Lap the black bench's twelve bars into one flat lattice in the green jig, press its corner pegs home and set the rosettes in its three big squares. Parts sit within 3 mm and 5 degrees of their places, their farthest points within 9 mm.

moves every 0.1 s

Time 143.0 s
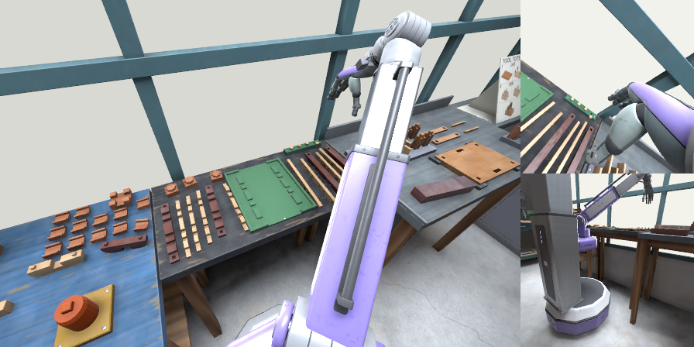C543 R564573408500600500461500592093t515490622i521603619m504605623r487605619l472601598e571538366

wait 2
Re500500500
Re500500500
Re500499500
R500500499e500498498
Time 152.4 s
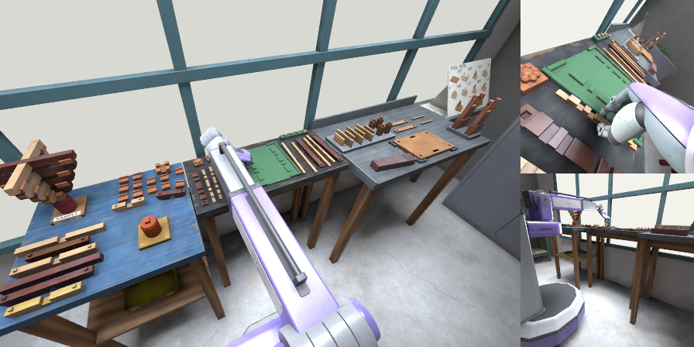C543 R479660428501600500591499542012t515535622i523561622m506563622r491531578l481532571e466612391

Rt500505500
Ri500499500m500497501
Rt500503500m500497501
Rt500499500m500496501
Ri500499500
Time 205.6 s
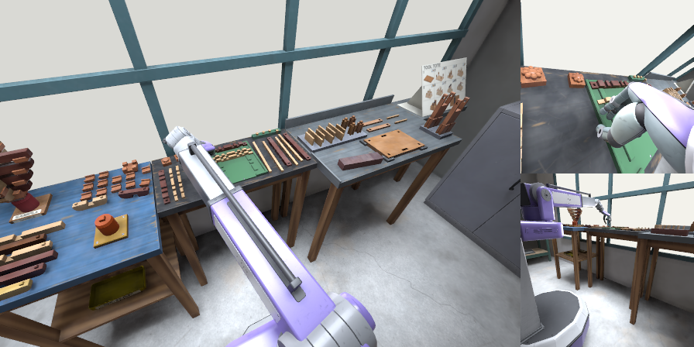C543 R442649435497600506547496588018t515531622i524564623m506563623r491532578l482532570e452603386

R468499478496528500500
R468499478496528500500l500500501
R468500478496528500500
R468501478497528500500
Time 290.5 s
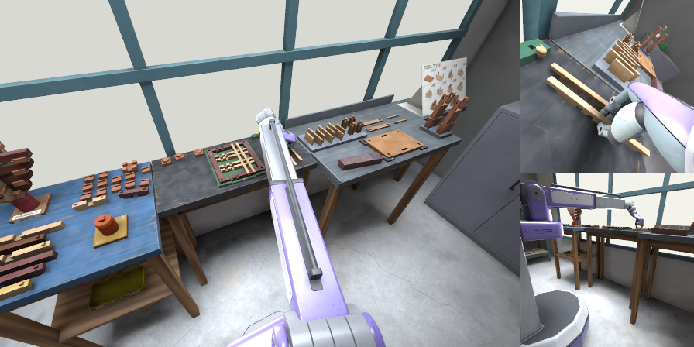C543 R536659471500600500593500536009t515535622i524560622m507559624r492531578l482532570e514610432

hold
Rt500503499i500504501m500498499
Rt501509497i499502500m499495498r500499498l501500499
Rt501513496i499499500m499493498r500499496l501499496
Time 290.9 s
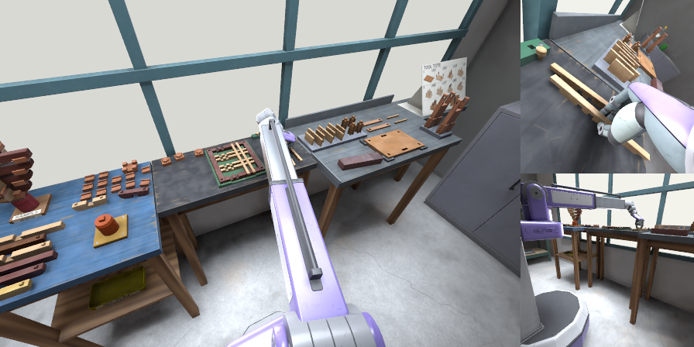C543 R536659471500600500593500536008t516536622i523561622m506558623r492531578l482532569e514610432

Rt501512496i499496499m499492497l502499496
Ri499495499r500499496l502499496
Rm500492496r500499496l502500496
Rr500499496l501499496
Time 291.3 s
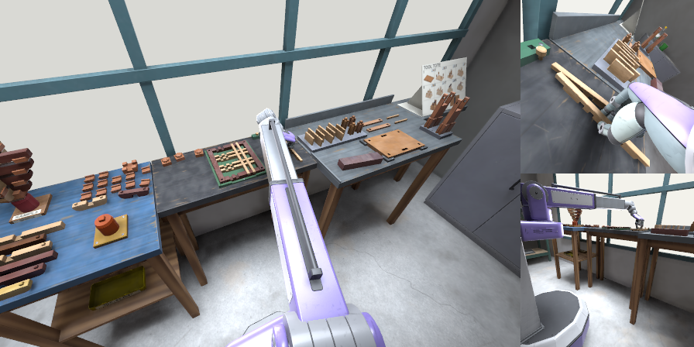C543 R536659471500600500593500536007t516537622i523561622m506557623r492530573l484531564e514610432

Rt500510496r500499496l501499496
Ri500496499r500499496l500499496
R501497499
R500486499r500499496l500500498
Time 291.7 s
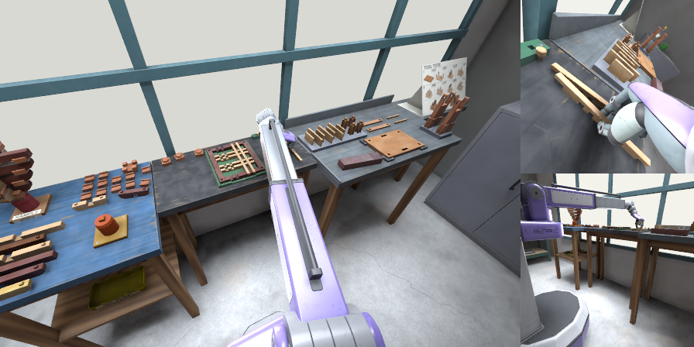C543 R536659471500600500593500536007t516537622i523560622m506557623r492529569l483530559e514610432

R497475498m499493497r500499496l500501498
R480472493501498500500
R460477486501496499500t499511496r500500496
R443486480500495499500
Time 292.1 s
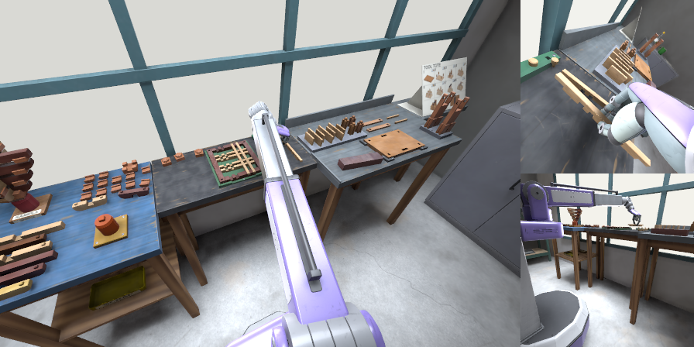C543 R528650468501600501592499538007t516537622i523560622m506557623r492528566l483531557e507602429

R437494478500494499500
R436498477500494499500
R434499477500494499500
R434499478500494500500
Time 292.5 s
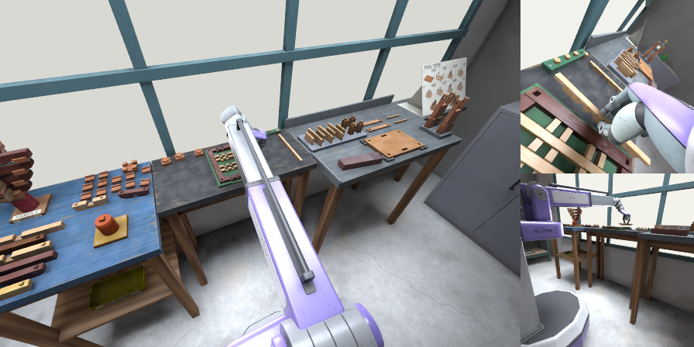C543 R498648458503600501588497547007t515537622i523560622m506557623r492528565l483531557e485602419

R436500478500494500500
R438500478500494500500
R444501480500495499500
R456503484500496500500
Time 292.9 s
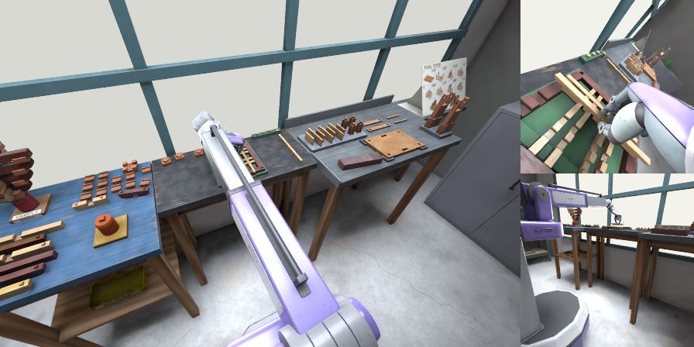C543 R474649450504600502584495553007t515537622i523560622m506557623r492528565l483531557e464602410

R471506490500497500500
R487504495
hold
R501499499t499510497r500501498
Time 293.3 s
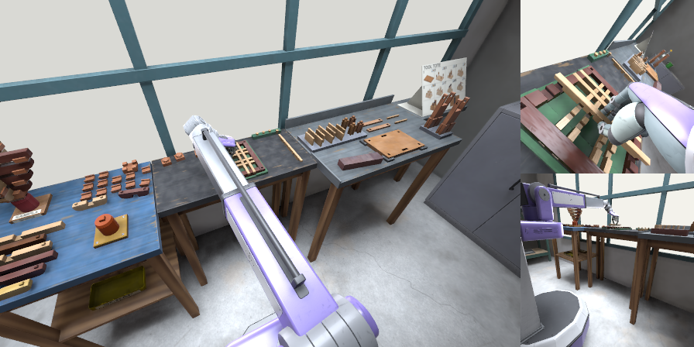C543 R468651448504600502583495555007t515537622i523560622m506557623r492528565l483531557e457604407

R502499500500500501500
hold
R501501499
R501503499500501501500
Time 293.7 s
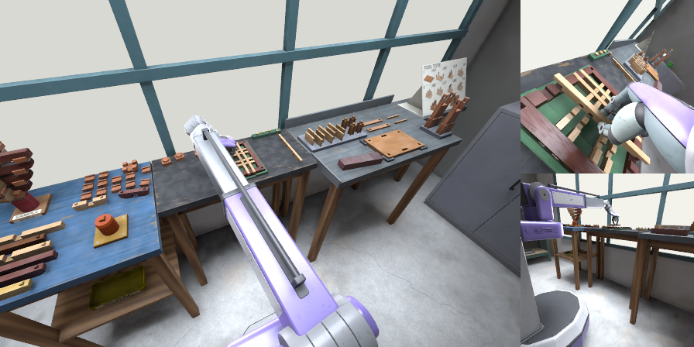C543 R468651448504600502584496555007t515537622i523560622m506557623r492529564l483531557e458604407

R501505499500502501500
R502505499
R501505499
R501505499
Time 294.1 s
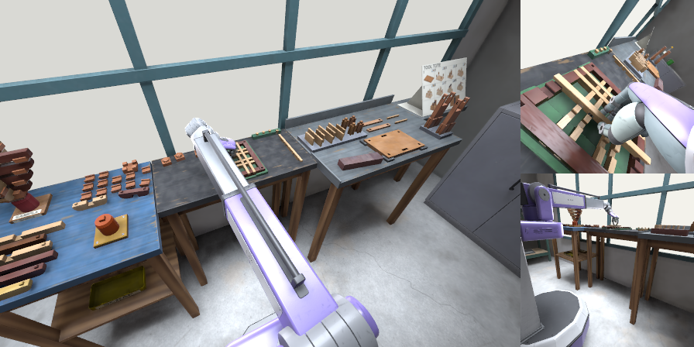C543 R468654448503600502584497553007t515537622i523560622m506557623r492529564l483531557e458606407

R501505500
R501504500
R501503499
R501503499
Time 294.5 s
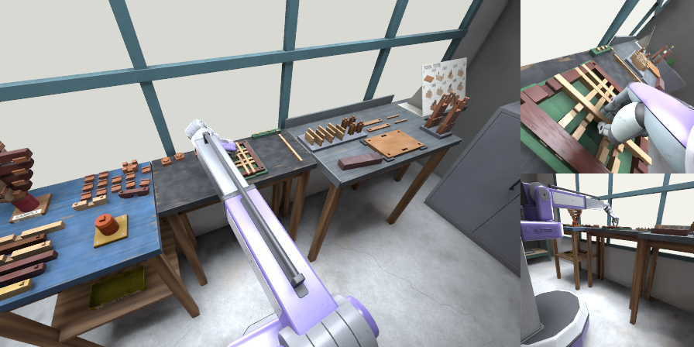C543 R468656448503600502584497553007t515537622i523560622m506557623r492529564l483531557e458608407

R501504499
R501504499
hold
hold
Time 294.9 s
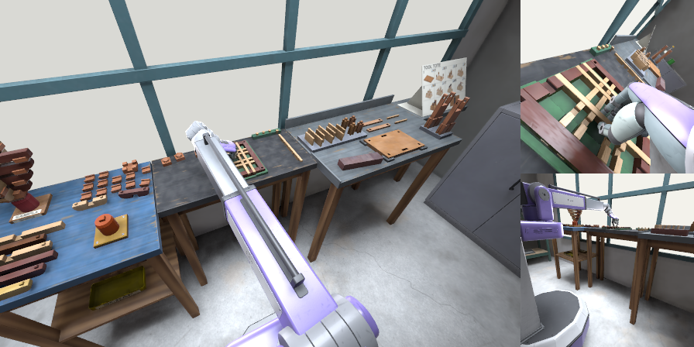C543 R468657448503600502584497553007t515537622i523560622m506557623r492529564l483531557e458609407

hold
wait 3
R502500500
hold
hold
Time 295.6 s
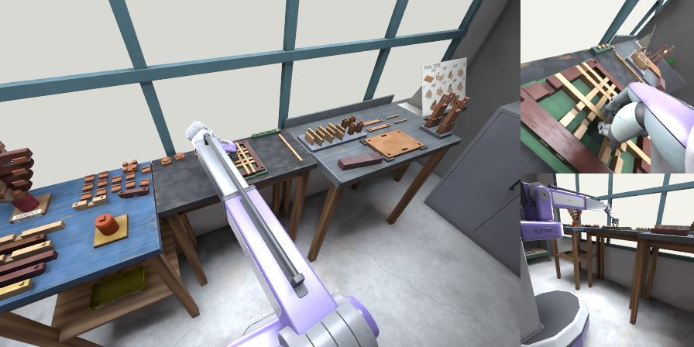C543 R468657448503600502584497553007t515537622i523560622m506557623r492529564l483531557e458610407

hold
Rt499505498i500498499m500496498r500500499
Rt500499500i500499500m500499500r500501500
Ri500501500m500501500r499500500
Ri500501500r500500499
Rt500499500i500502500m500502500r500500499
Ri500502500
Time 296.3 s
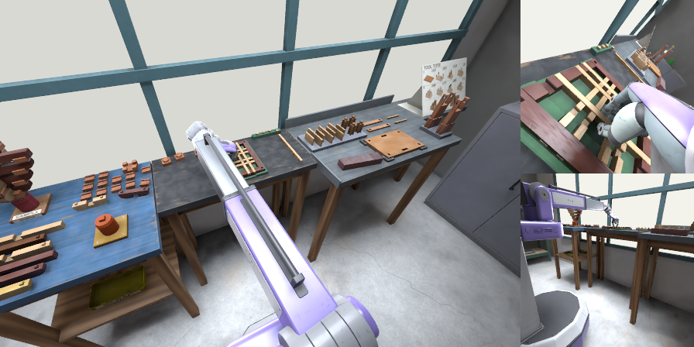C543 R468658448503600502584497553010t515535622i523561622m506559623r492529565l483531557e458610407

Rt500496500i500504500m500504500
Ri500502500
Rt500497500m500504500r500500503l500500502
Ri500501501m500503500r499501507l500499506
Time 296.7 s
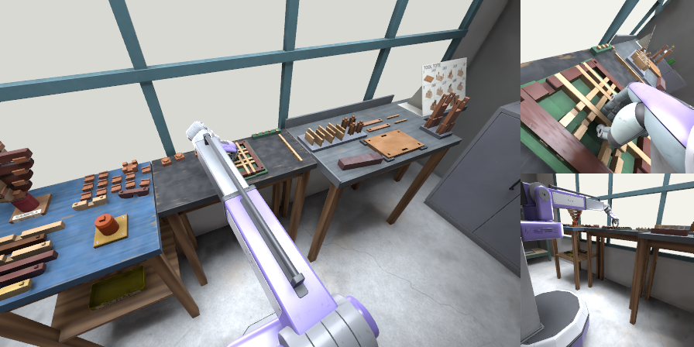C543 R469658448503600502584497553017t515531622i523564622m506563623r493529565l483531557e458610407

Rr499500505l499501507
Ri500499500l500500507
Ri500499500r500501503l500502508
Rr500501503
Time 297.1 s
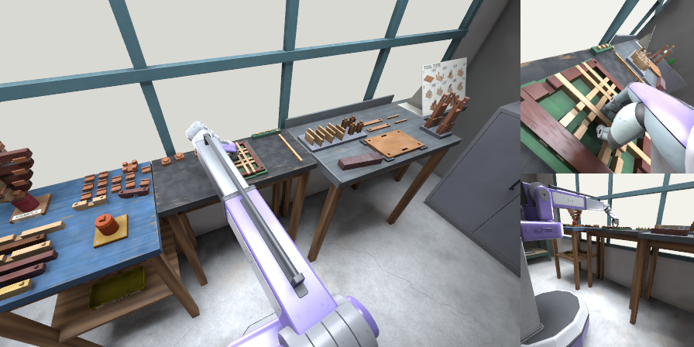C543 R469658448503600502584497553019t515531622i523564623m506565623r492529572l482531565e458610407

Rr500501503l500502505
R501498499i500501500r499501503
R501493499r499501503
R501487499
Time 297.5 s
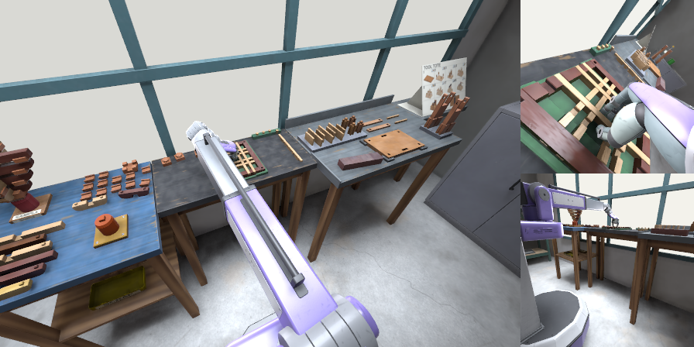C543 R469657448503600502584497553019t515531622i523565623m506565623r491531577l482532570e458609407

R501484500r500500501l501500501
R502485500
R505490501500500501500
R509496503499500502500
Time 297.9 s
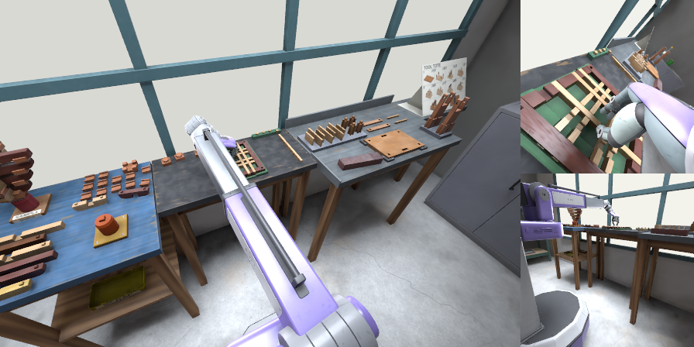C543 R469652448502600502584497553019t515531622i523565623m506565623r491531578l482532570e459604407

R511500504499500502500
R511500504499500502500
R508502502
R504504500
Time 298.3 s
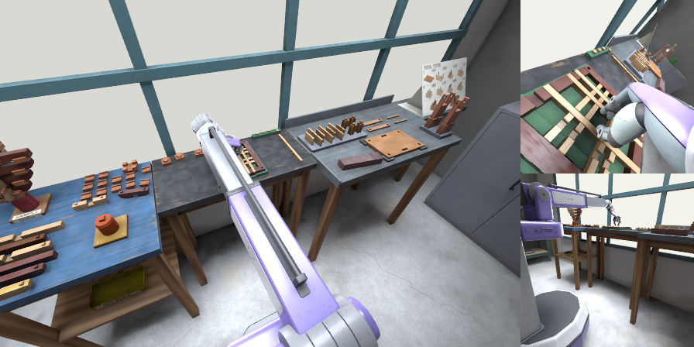C543 R473652450500600500585500553019t515531622i523565623m506565623r491531578l482532570e463604409

R501505499
R500504499
R501504499
R501504500t500499500
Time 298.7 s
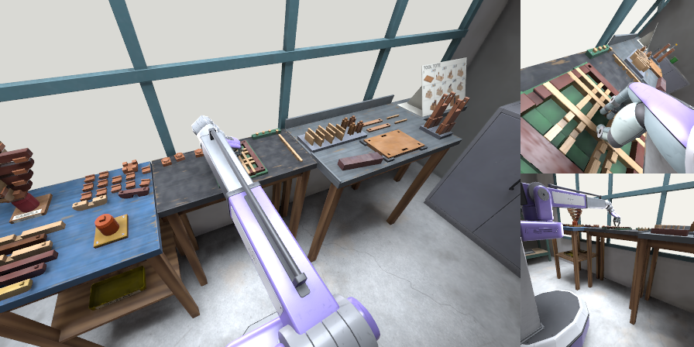C543 R468656449500600500585500553019t515531622i523565623m506565623r491531578l482532570e458608408

R501504500
Rt500498500
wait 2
Rt500498501
R501498500
R501489500t500498502
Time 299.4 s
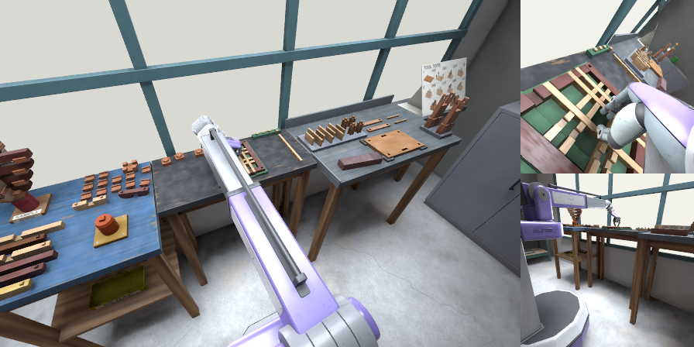C543 R468656449500600500585500553020t515530622i523565623m506565623r491531578l482532570e458608408

R510484504
R527485510500502500500t500501500
R544491517500503500500t500503500i500499500m500499500
R554495521500504500500t500502499
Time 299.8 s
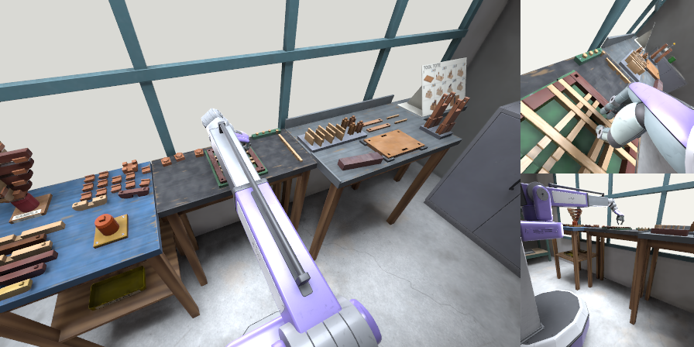C543 R485649455500600500586500551019t515530622i523565623m506564623r491531578l482532570e471601413

R558498522500504500500
R559499523500504500500i500499500
R558499523501504500500
R558499523501504499500
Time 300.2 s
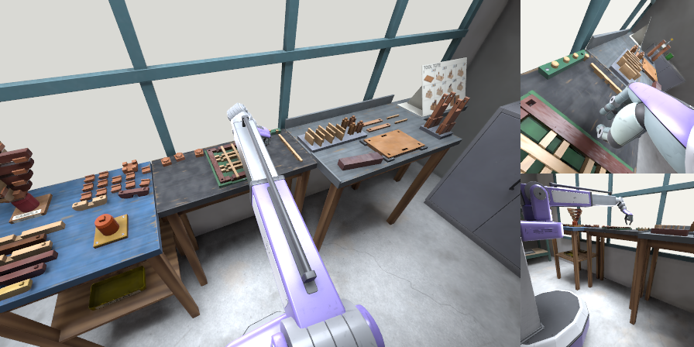C543 R508649465499600500589501546018t515531622i523564623m506564623r491531578l482532570e490601423

R558499522501504499500
R558499522500505500500
R555499521500504500500
R552500520501504500500
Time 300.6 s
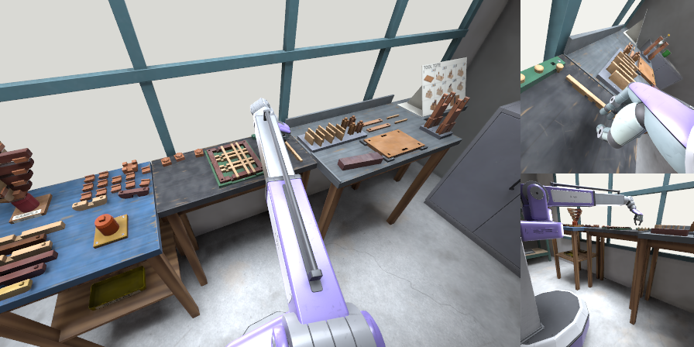C543 R531649474499600500591501541018t515531622i523564623m506564623r491531578l482532570e509601433

R542503516501503499500
R530505511
R517505506500501499500
R507503502
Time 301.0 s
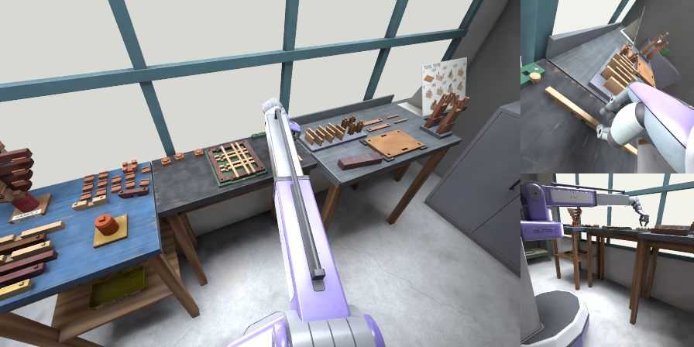C543 R541651478500600500592500539018t515531622i523564623m506564623r491531578l482532570e520603439

hold
hold
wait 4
R500498499
hold
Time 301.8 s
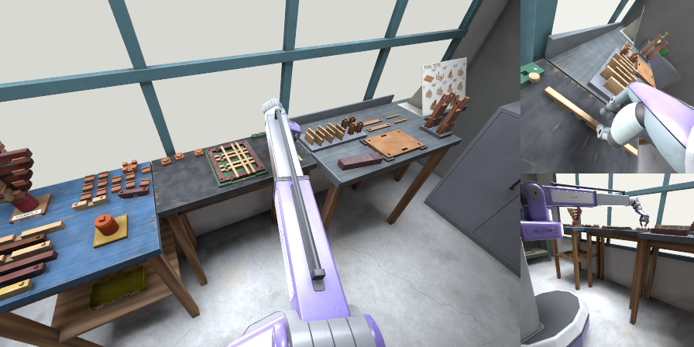C543 R542651478500600500592500538018t515531622i523564623m506564623r491531578l482532570e520603439

hold
R500499499
hold
R500501499
R501505499
R501510499
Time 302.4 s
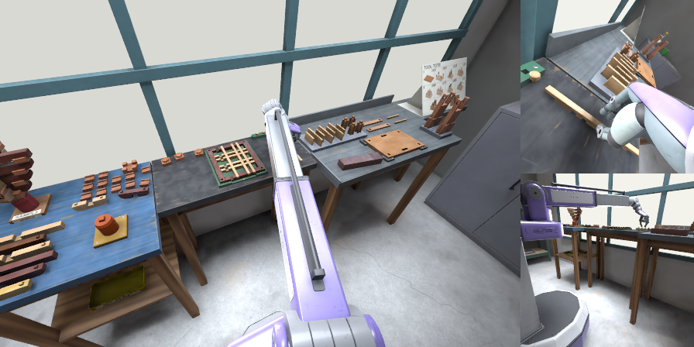C543 R542653478500600500592500538018t515531622i523564623m506564623r491531578l482532570e520604439

R501515499
R501515499
R501513499
R501508499
